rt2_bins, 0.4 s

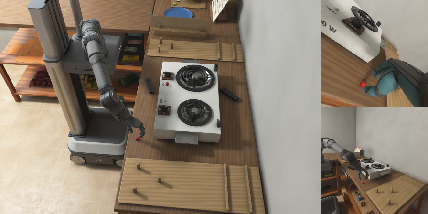R 373 -531 53, -1 0 -100, 96 -30 -1, 32, tips 12 17 105, 17 61 105, 3 62 105. Base. Camera 562 -1340 1140, -6 67 -74, 100 9 0

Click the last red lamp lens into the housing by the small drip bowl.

0 128 128 107 127 127 128 154 128 128 128 128 128 128 128 128 128 128 128 128
